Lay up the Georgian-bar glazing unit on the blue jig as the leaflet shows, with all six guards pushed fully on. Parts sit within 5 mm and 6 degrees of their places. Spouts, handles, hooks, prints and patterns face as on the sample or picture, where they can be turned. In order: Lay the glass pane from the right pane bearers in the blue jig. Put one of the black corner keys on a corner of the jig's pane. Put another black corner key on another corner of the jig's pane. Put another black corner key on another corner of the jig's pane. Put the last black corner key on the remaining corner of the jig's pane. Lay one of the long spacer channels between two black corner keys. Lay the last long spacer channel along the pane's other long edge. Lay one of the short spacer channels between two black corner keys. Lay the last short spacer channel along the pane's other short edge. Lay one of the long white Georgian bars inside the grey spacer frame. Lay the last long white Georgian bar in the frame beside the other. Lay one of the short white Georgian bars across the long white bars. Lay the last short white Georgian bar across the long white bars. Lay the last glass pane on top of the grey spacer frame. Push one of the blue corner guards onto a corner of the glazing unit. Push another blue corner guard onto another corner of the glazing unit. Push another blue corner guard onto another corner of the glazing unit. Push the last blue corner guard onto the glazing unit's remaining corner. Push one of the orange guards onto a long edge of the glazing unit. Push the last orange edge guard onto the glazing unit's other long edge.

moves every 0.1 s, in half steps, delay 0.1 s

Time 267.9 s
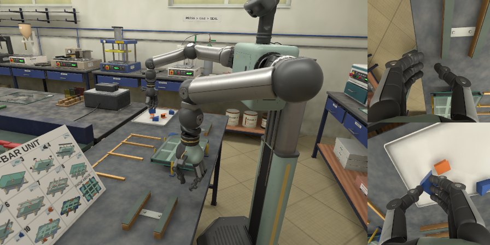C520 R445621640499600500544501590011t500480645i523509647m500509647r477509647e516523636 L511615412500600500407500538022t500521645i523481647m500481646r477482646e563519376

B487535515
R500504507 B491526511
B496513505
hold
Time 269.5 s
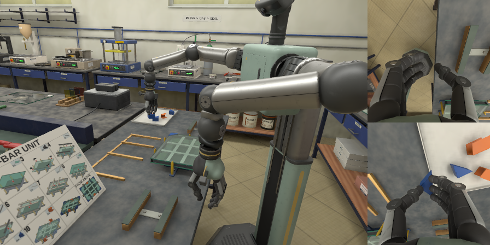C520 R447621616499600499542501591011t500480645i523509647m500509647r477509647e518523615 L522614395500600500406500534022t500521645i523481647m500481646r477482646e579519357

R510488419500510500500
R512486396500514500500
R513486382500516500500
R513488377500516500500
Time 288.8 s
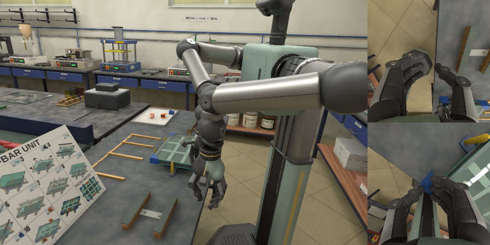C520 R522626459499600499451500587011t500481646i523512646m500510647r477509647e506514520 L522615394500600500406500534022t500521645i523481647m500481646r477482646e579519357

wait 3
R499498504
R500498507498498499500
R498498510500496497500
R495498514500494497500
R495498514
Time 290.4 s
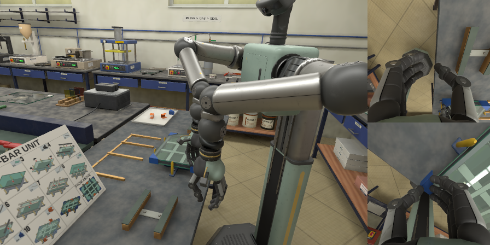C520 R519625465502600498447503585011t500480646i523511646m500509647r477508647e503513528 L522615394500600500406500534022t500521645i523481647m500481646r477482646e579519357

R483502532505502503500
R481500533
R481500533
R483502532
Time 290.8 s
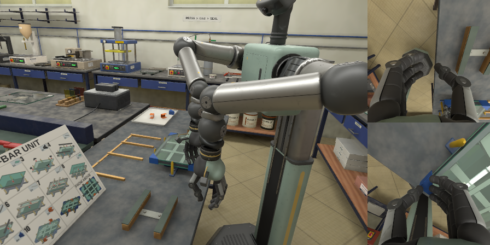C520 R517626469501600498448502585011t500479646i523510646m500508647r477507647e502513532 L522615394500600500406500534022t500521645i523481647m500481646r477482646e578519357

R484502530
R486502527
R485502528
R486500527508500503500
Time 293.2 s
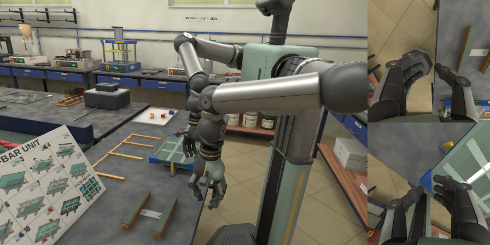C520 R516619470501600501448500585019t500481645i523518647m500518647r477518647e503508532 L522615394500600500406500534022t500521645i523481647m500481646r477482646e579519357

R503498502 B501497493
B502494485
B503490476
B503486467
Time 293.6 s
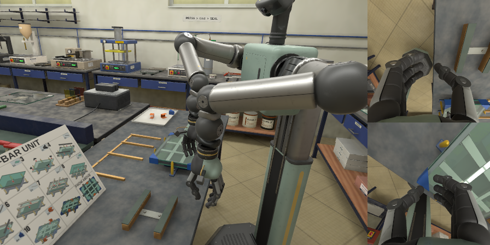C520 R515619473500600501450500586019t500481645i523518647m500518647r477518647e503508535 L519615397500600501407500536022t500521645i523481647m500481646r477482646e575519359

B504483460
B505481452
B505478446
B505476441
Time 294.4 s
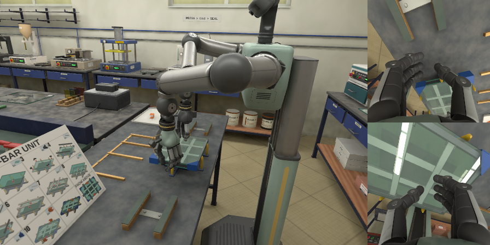C520 R505619522501600501479500598019t500481645i523518647m500518647r477518647e513508586 L486615449500600501422500563022t500521645i523481647m500481646r477482646e527519395

B507467420
B507466418
B507466418
B507466416
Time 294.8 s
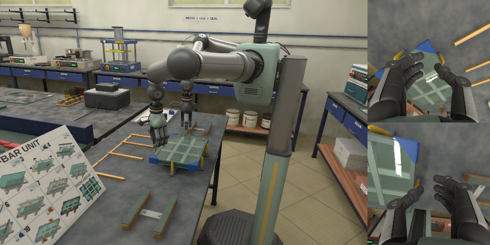C520 R510619566501600500506500600019t500481645i523518647m500518647r477518647e538508628 L471615500500600500442500582022t500521645i523481647m500481646r477482646e494519443

B507467419
B506467421
B506468424
B506470426
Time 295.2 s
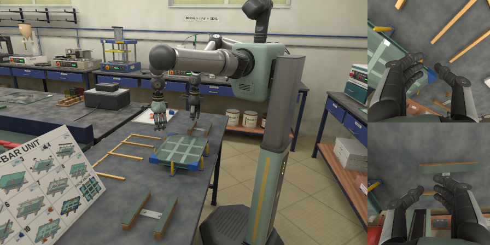C520 R522619598501600500527500596019t500481645i523518647m500518647r477518647e559508649 L470615542500600500461500592022t500521645i523481647m500481646r477482646e482519475

B507472431
B506474436
B505477444
B505480450
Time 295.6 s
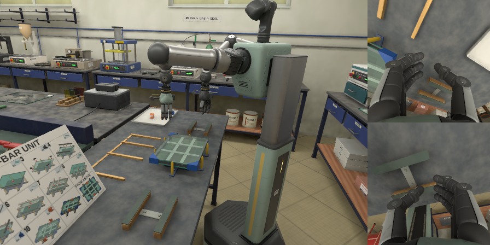C520 R540619627501600500547500588019t500481645i523518647m500518647r477518647e587508669 L478614583500600500482500598022t500521645i523481647m500481646r477482646e475519515

B505483457
B504485463
B503488472
B502492480
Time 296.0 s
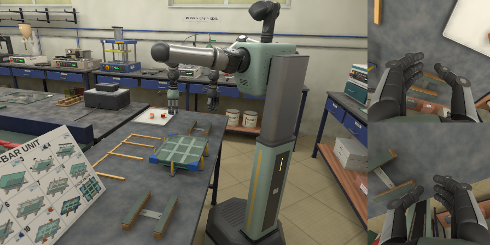C520 R555619643501600500559500581019t500481645i523518647m500518647r477518647e607508678 L488615608500600500495500600022t500521645i523481647m500481646r477482646e475519541

B501496489
hold
hold
hold
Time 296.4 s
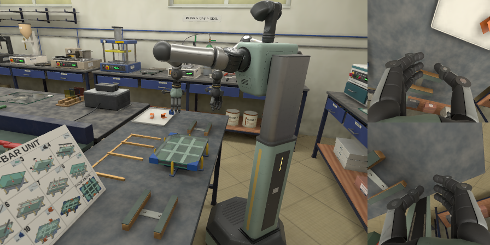C520 R560619647501600500562500578019t500481645i523518647m500518647r477518647e613508680 L491615615500600500499500600022t500521645i523481647m500481646r477482646e476519548

hold
hold
hold
hold
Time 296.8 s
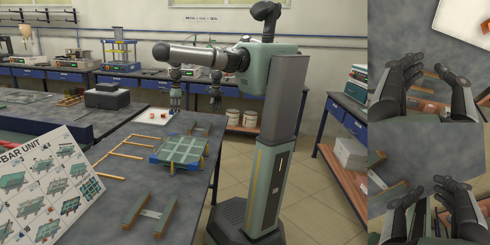C520 R560619647501600500562500579019t500481645i523518647m500518647r477518647e613508680 L491615615500600500499500600022t500521645i523481647m500481646r477482646e476519549

hold
R514494505500506500500 L501496508500490500500
R530490516500512500500 L498494523500478500500
R554486531500522500500 L496494544500460500500
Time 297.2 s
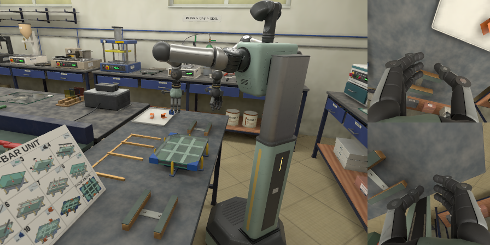C520 R561619648501600500564500577019t500481645i523518647m500518647r477518647e616508682 L490614616500600500494500600022t500521645i523481647m500481646r477482646e475518551

R575482543500532500500 L494494564502442501500
R594478554500540500500 L491496582502426501500
R607478561500546500500 L488500590500416500500e507492588
R613482562500550500500 L487506591500412500500e512498594
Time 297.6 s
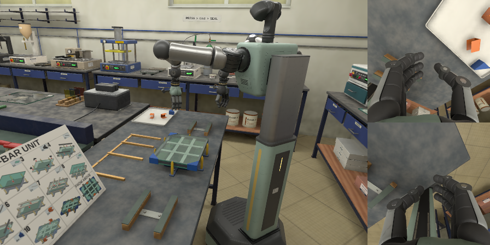C520 R578615658500600500582500558019t500481645i523518647m500518647r477518647e637505692 L488614631500600500449500586022t500521645i523481647m500481646r477482646e476517567

R611484561501550498500 L487510591502412501500e515508589
R609488560501548498500 L485514590502412501500e519516587
R613490562501550498500 L484518592502410501500e526520592
R613492562500548500500 L487522591502412501500
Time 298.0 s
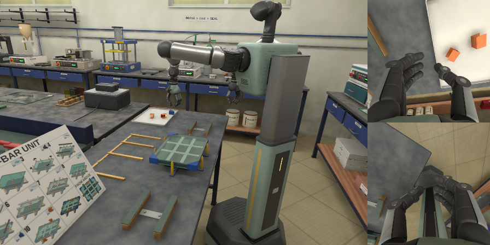C520 R599612671500600500596500528019t500481645i523518647m500518647r477518647e658504697 L484616649501600500410500543022t500521645i523481647m500481646r477482646e479518581

R614496563500548500500e636506488 L489528592502412501500
R612500564501548498500e625508478 L489532588502416501500
R610500563501550498500e620518469 L488534582502420501500
R608504562500550497500e613528465 L489534564502434501500
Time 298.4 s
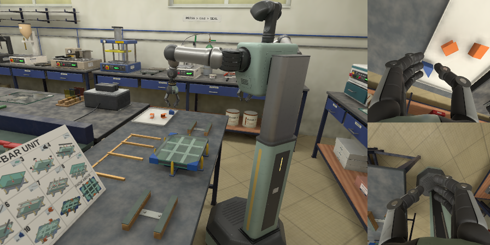C520 R627611687500600500599500486019t500481645i523518647m500518647r477518647e696507692 L480623672500600501404500472022t500521645i523481647m500481646r477482646e489527605

R607506561501548498500e602528459 L492528546502452501500
R598508555501544498500e585528459 L494520525502472501500
R582508543501536498500e564524465 L497510508502488501500
R559508531501526498500e542518476 L498506499
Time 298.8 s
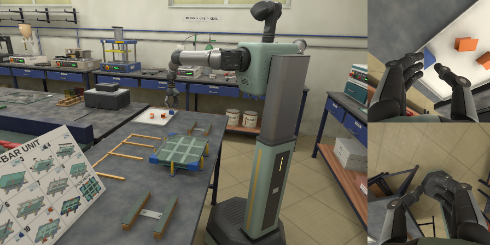C520 R649613700500600499588500453019t500481645i523518647m500518647r477518647e716513683 L479629681500600501417500444022t500521645i523481647m500481646r477482646e496532613

R533504519501516498500e514510490
R514502508
L498498496
hold
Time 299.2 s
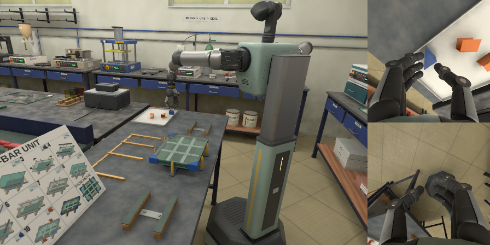C520 R656615704500600499583499444019t500481645i523518647m500518647r477518647e719515681 L478629682499600501418500443022t500521645i523481647m500481646r477482646e496533613

hold
hold
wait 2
R497498498
hold
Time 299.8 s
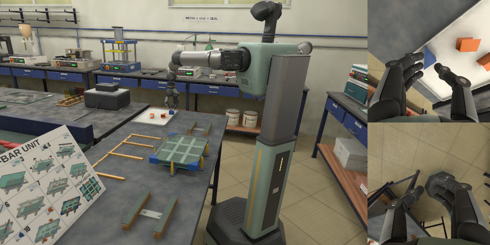C520 R656614704500600500583499444019t500481645i523518647m500518647r477518647e719515681 L478629681499600501418500443022t500521645i523481647m500481646r477482646e496532613

hold
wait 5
L499500494
L497500493
L497502493
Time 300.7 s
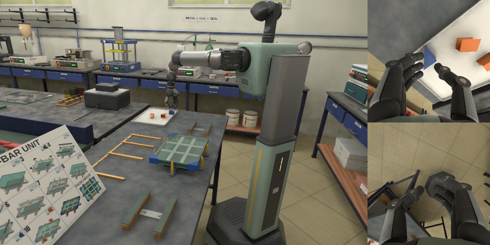C520 R655615704500600499583499444019t500481645i523518647m500518647r477518647e719515681 L478629681499600501418500443022t500521645i523481647m500481646r477482646e495532613

L496506495498502499500
L498510496
R500498497 L500514497
L501516496
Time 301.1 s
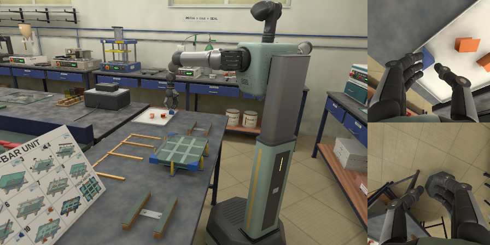C520 R655614704500600500583499444019t500481645i523518647m500518647r477518647e719515681 L477631681500600500417500444022t500521645i523481647m500481646r477482646e497534614

L501514496
L501510496
hold
hold
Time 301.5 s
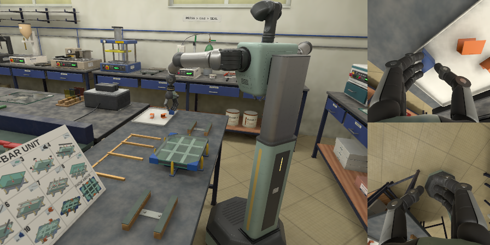C520 R655614704500600500583499444019t500481645i523518647m500518647r477518647e719515681 L478634681500600500417500444022t500521645i523481647m500481646r477482646e497535614

Lt500496500i500504500m500503500r500503500
Lt500494500i500506500m500505500r500504500
Lr500504500
Lt500494499i500506499m500505500r500504500
Lt500494500i500506500m500505500r500505500
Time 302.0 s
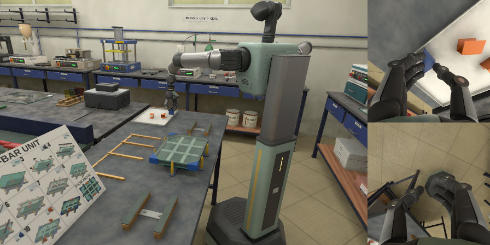C520 R655614704500600500583499444019t500481645i523518647m500518647r477518647e719515681 L478634681500600500417500444013t500516645i523486647m500485647r477485646e497535614

Lt500499500i500501500m500505500
Lm500506499r500506499
Lm500507499r500507499
Lm500507499
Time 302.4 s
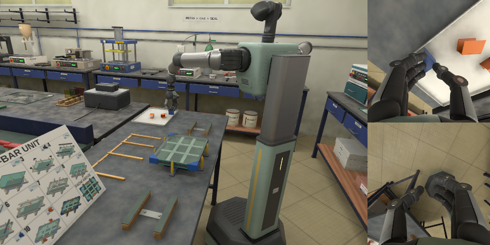C520 R655614704500600500583499444019t500481645i523518647m500518647r477518647e719515681 L478634681500600500417500444012t500517646i523487647m500488647r477487647e497535614

Lm500507499r500507499
Lm500507499r500507499
Lt500492497i500503499m500505498r500504498
Lt500482493i500508497m500509496r500509496
Lt500473487i500513495m500514493r500514493
L501500496t500470484i500514493m500516492r500516492
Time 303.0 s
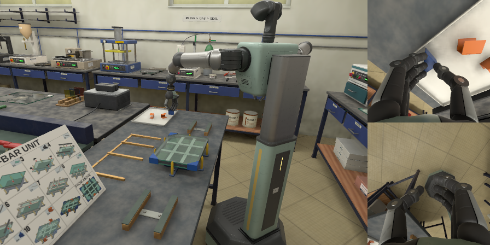C520 R655614704500600499583499444019t500481645i523518647m500518647r477518647e719515681 L477634681500600501417500444011t500518646i523488647m500490648r477489648e497535614

L501498496i500514494
L501486496
L500470497
L500458497
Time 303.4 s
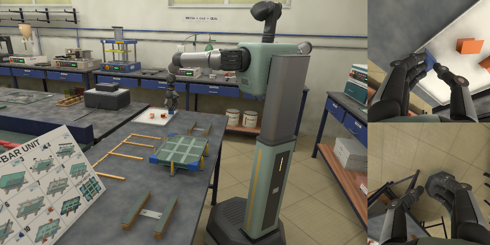C520 R655614704500600499583499444019t500481645i523518647m500518647r477518647e719515681 L477631681500600501417500444011t500518646i523489647m500490648r477489647e496534614

L502454497
L500456497
L501466496
L500478497e505482506
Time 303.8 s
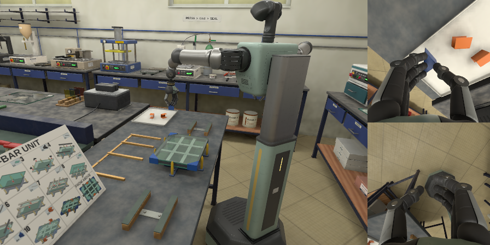C520 R655614704500600500583499444019t500481645i523518647m500518647r477518647e719515681 L478622681500600501417500444011t500518646i523489647m500490648r477489647e495529612

Le506492509
hold
hold
hold
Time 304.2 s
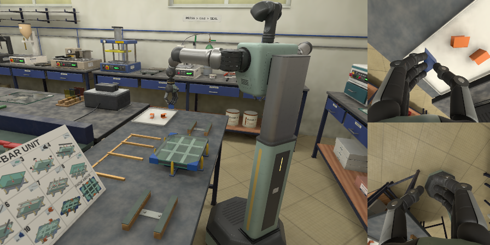C520 R655614704500600499583499444019t500481645i523518647m500518647r477518647e719515681 L478621681500600500417500444011t500518646i523489647m500490648r477489647e495527612

B500500502
B500501507
B499503515
B499505524
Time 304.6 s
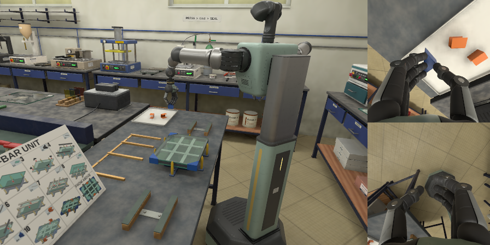C520 R652615704500600499584500446019t500481645i523518647m500518647r477518647e716515683 L475621677500600500418500442011t500518646i523489647m500490648r477489647e494527609

B499507532
B499508540
B498509546
B497511554
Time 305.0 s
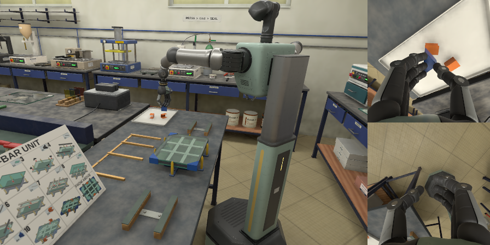C520 R636614705500600500589499455019t500481645i523518647m500518647r477518647e705515688 L463621661500600500424500434011t500518646i523489647m500490648r477489647e489527598

B497512560
B497513565
B497513569
B497514573
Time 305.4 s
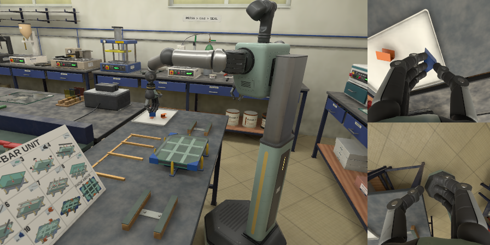C520 R603614700501600500597499474019t500481645i523518647m500518647r477518647e671515699 L443621620500600500440500420011t500518646i523489647m500490648r477489647e481527561

B496515578
B496516580
B496516582
B496516582
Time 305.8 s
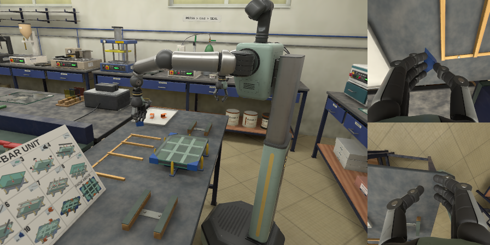C520 R571615689501600500600499495019t500481645i523518647m500518647r477518647e643515702 L432621577500600500458500409011t500518646i523489647m500490648r477489647e481527533

B496516581
B496516581
B496515578
B496515578
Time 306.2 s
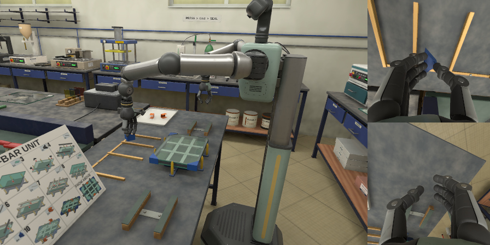C520 R535615665501600500597499523019t500481645i523518647m500518647r477518647e595515696 L431621518500600500485500401011t500518646i523489647m500490648r477489647e493527484

B497514572
B497514571
B497513564
B497511558
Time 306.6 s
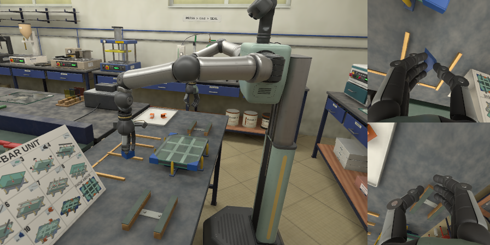C520 R512614639501600500590499543019t500481645i523518647m500518647r477518647e565515683 L442621475500600500506500400011t500518646i523489647m500490648r477489647e510527455

B498510553
B498509545
B498508539
B499506531
